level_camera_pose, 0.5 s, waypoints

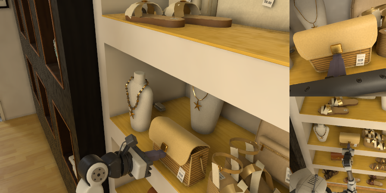R 50 478 600, 83 19 53, 54 -1 -84, 0. Camera 555, 0 42 91, 100 0 0
R512619400583519553554499416000

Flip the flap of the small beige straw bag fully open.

R511615399583519553554499416000
